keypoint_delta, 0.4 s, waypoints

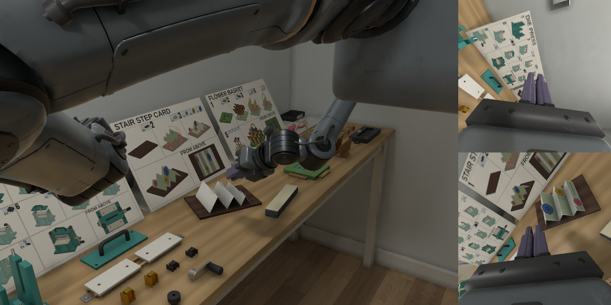R -3 439 999, -61 56 56, 79 50 36, 6. L -311 240 656, -59 30 75, 10 -89 44, 6. Base. Camera 1396, -1 35 94, 100 3 0

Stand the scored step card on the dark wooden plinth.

R501499499496498499503502503 L500500500501496502500505498 B500500500
